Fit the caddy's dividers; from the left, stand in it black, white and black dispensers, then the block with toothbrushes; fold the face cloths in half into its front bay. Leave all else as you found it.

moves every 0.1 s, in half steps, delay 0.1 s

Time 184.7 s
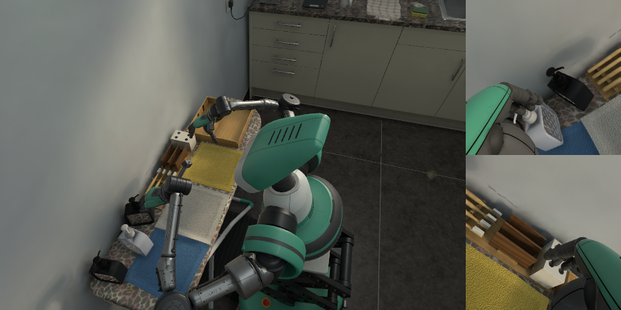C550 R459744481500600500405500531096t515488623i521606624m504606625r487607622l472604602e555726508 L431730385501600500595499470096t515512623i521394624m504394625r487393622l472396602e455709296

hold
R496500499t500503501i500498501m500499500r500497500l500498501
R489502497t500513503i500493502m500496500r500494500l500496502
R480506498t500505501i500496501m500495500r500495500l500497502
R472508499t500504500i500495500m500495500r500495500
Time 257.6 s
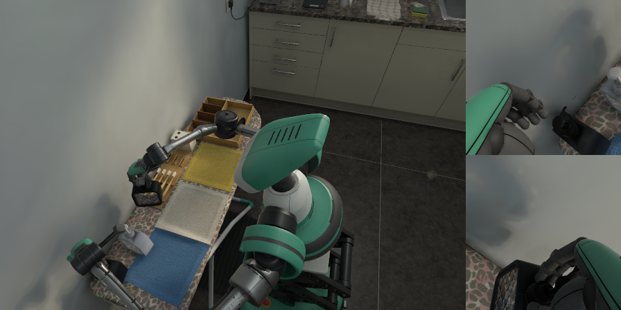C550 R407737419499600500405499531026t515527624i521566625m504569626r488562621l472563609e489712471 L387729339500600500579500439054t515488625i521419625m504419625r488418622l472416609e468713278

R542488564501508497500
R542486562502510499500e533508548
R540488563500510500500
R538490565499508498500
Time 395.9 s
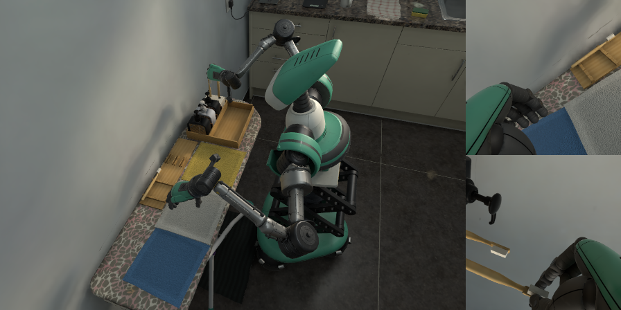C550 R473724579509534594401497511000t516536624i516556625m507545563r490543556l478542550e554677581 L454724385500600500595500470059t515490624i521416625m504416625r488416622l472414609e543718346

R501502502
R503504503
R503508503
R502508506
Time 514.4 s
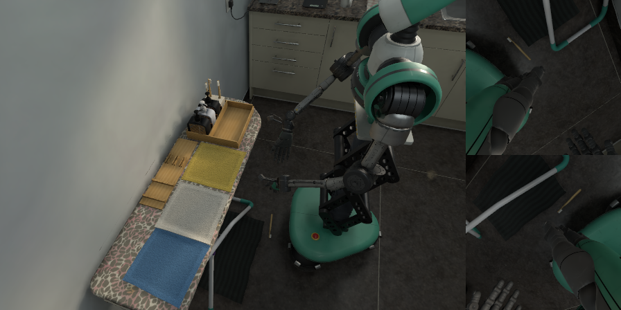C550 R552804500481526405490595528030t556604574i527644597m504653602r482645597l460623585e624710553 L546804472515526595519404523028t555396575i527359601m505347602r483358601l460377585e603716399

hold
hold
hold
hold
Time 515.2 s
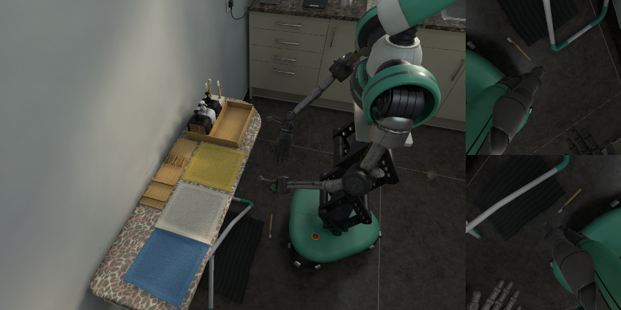C550 R551804499482526405490595528030t556604574i527644597m504653602r482645597l460623585e623710553 L546804471516525596519404522028t555396575i527359601m505347602r483358601l460377585e603716399

R501512502e499512503 L501512502e505516503
R500520500e497520505 L502520499e507524502
R500526500e498526507 L500524500e504530501
R502534499e498534507 L500532500e504536501
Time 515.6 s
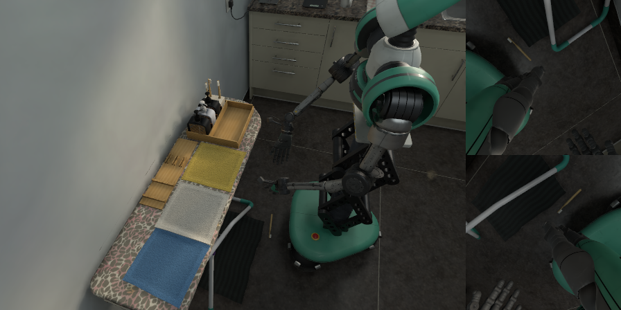C550 R551807499481526405490595528030t556604574i527644597m504653602r482645597l460623585e623712553 L546807471516525596519404522028t555396575i527359601m505347602r483358601l460377585e603719400

R502538499e498540507 L500538500e504544501
R500544500e497544505 L502544499e503546503
R500550500e496546499 L502550499e500546506
R500550500e496546499 L500550500e498546507
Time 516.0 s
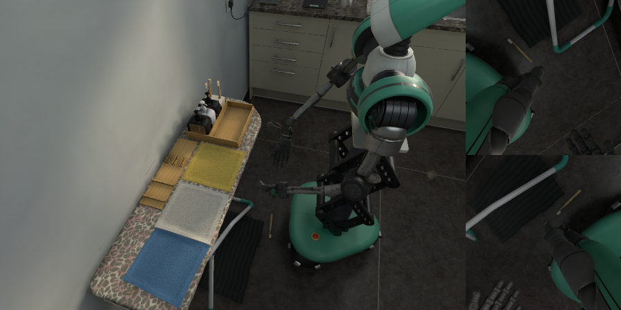C550 R552815499482526405490595528030t556604574i527644597m504653602r482645597l460623585e623720554 L546815471516525596519404522028t555396575i527359601m505347602r483358601l460377585e604727401

R500546500e497544503 L500546500e499546503
R500540500e499542509 L500540500e502546499
R500538500e499542509 L500540500e503544497
R500540500e499542509 L500540500499500498500e502544499
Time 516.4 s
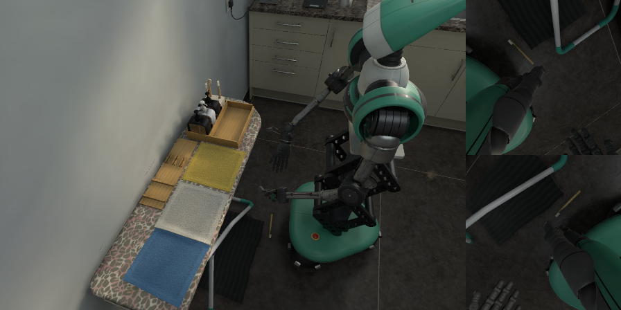C550 R552826499482526405490595528030t556604574i527644597m504653602r482645597l460623585e622732554 L546826471516525596519404522028t555396575i527359601m505347602r483358601l460377585e604739401

R501542502499500498500e496544508 L502542499e502546499
R500544500e496544508 L500544500e502546499
R502544499e498544507 L502546499e502546499
R502542499e499544509 L500542500e501544497
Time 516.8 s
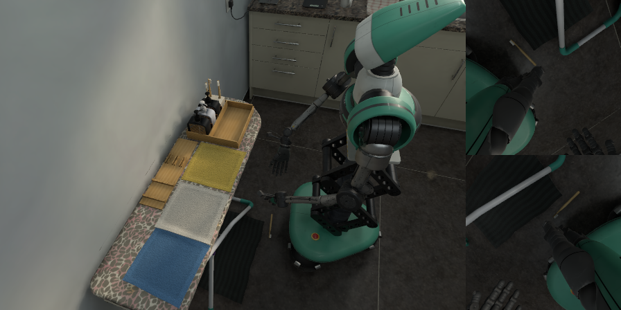C550 R552834499482526405491595528030t556604574i527644597m504653602r482645597l460623585e621739556 L546835471516525595518404522028t555396575i527359601m505347602r483358601l460377585e604746401

R502544499e498544507 L502542499e501544497
R502544499e497544509 L500542500e501544497
R500542500e497542511 L500542500e503546497
R499544503e497544509 L500544500e502546499
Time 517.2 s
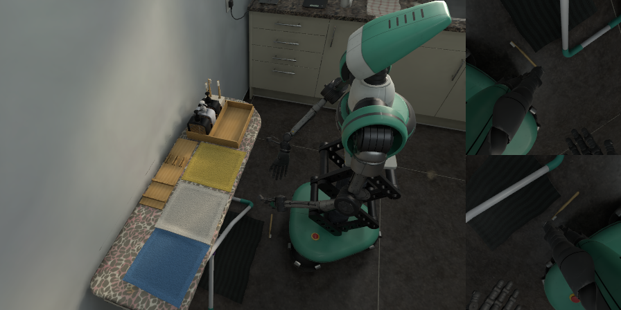C550 R552844498482526405491596528030t556604574i527644597m504653602r482645597l460623585e621748557 L547844471516525595518404522028t555396575i527359601m505347602r483358601l460377585e604756401

R500542500e497544509 L502544499e502546499
R500542500e497544511 L500542500e501546497
R502542499e498544513 L499542498e503546495
R502542499e498544513 L501542497e503546495
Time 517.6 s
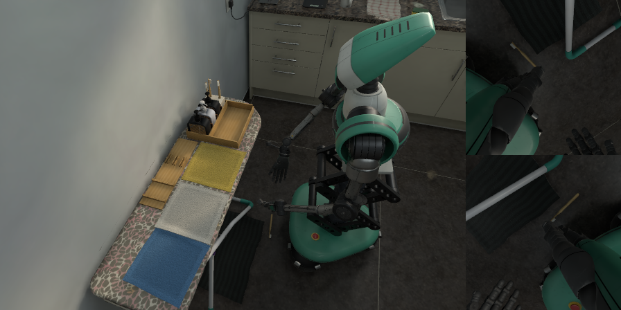C550 R552853499482526405491595528030t556604574i527644597m504653602r482645597l460623585e620757559 L547853471516525595518404522028t555396575i527359601m505347602r483358601l460377585e605765401

R500544500e497546509 L502544499e501546497
R500544500e497546509 L501544502e502546499
R500542500e496546514 L499542503e501548497
R500542500e496546514 L500544500e501548497
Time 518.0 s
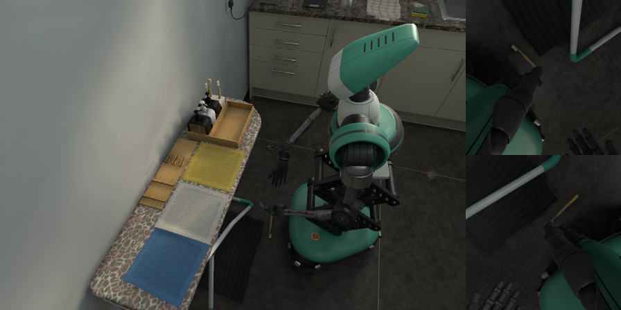C550 R552863499482526405491596528030t556604574i527644597m504653602r482645597l460623585e619769562 L547863471516525595518404522028t555396575i527359601m505347602r483358601l460377585e605778400

R500544500499500498500e496546512 L502544499e503548495
R502546499e496546512 L502544499e501548497
R502542499e496546514 L500542500e503548497
R500542500e496546514 L500542500e501548497
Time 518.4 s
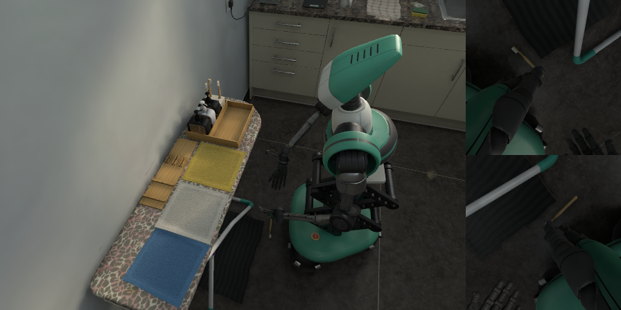C550 R553873499482526405491596528030t556604574i527644597m504653602r482645597l460623585e618779565 L547873471516525595518404522028t555396575i527359601m505347602r483358601l460377585e606788399

R498542501e496546514 L500542500e501548496
R500544500e496546514 L500542500e501548496
R502542499e496546514 L502542499499500498500e503548497
R502540499e497546516 L502542499e503548497
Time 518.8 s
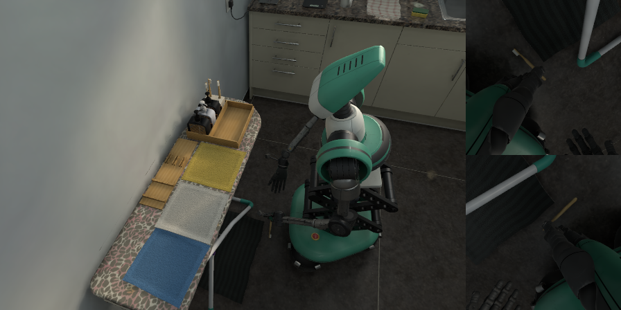C550 R552881499482526405491596528030t556604574i527644597m504653602r482645597l460623585e617788568 L547881471516525595518404522028t555396575i527359601m505347602r483358601l460377585e606798398

R501542502e497548516 L500542500e503548495
R498542501e496548514 L500542500e503548495
R498540501e496548514 L498540501e503548495
R498540501e496548514 L498542501e503548497
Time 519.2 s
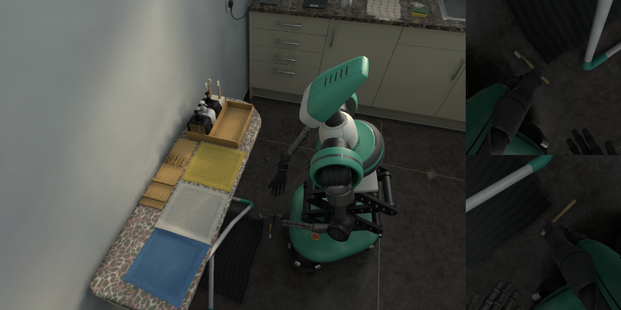C550 R553889499482526405491596528030t556604574i527644597m504653602r482645597l460623585e617796570 L547889471516525595517404523028t555396575i527359601m505347602r483358601l460377585e606805398

R500542500e496550514 L500544500501500502500e503548497
R498542501501500502500e498548513 L500542500e503548497
R497538499e498548513 L497536499e505546496
R498532501e501544516 L498530501e504544494
